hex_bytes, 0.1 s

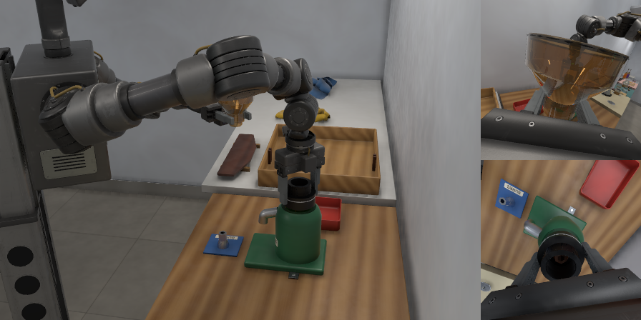R 126 592 1088, 0 100 0, 88 0 48, 77. L -15 503 1387, 59 0 -81, -81 0 -59, 50. Base. Camera 1553, -1 42 91, 100 2 0

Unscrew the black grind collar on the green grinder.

8008008008017FE52D666800800800800800800A2E800800800
